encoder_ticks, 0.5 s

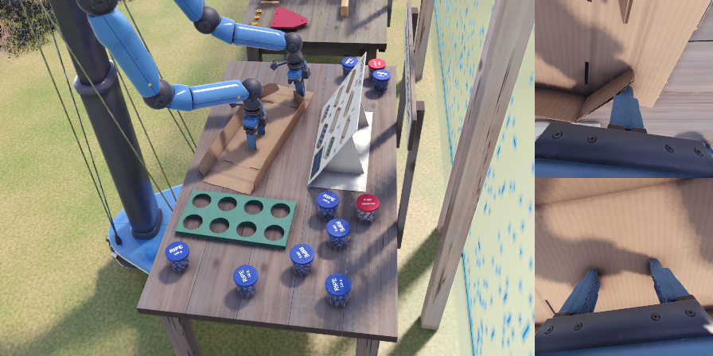R joints -28 8 73 0 -81 45, 426 -29 15, 0 0 -100, 29 96 0, 74. L joints 2 22 56 3 -71 -19, 577 222 33, 12 -4 -99, 28 96 0, 0. Torso joints 815. Base. Camera 683 -1499 1304, -11 70 -71, 99 9 -7
1726,2138,2876,2047,1130,2562,74,2069,2297,2685,2077,1239,1833,0,815,0,0,2048

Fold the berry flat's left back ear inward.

1726,2141,2854,2050,1145,2559,76,1981,2243,2769,2050,1132,1928,0,814,0,0,2048
